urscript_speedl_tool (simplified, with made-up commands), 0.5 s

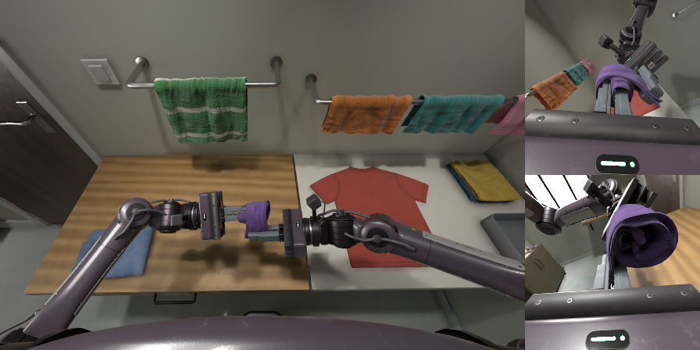R -21 498 206, -99 13 0, 4 29 96, 4. L -29 465 247, 99 -14 -1, 8 61 -79, 4. Base. Head 0 52. Camera 1552, 0 79 61, 100 0 0

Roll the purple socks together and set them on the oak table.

right: speedl(in_tool([0.000, 0.010, 0.001, -0.01, -0.01, -0.23]), a=5)
right: rq_move(254)
left: speedl(in_tool([-0.001, -0.001, 0.001, -0.01, -0.01, -0.02]), a=5)
left: rq_move(255)
set_base([0.000, 0.000, 0.000])
set_head([0.00, 0.00])
